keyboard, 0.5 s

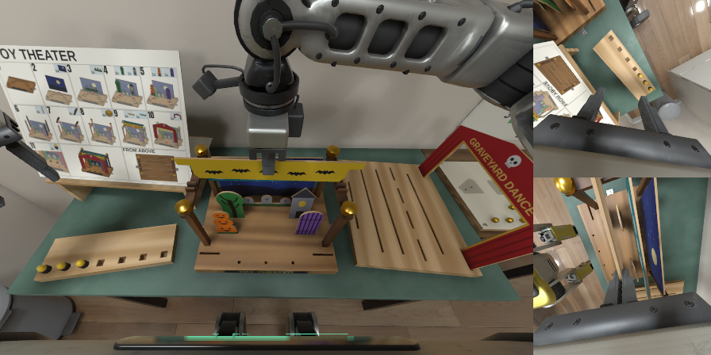R 4 258 227, 1 100 0, 4 0 100, 3. L -374 245 175, 0 100 0, -71 0 -71, 60. Base. Head 0 52. Camera 529, 0 79 61, 100 0 0

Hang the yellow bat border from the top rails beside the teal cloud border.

R> a4 f11 s1 q1 x3
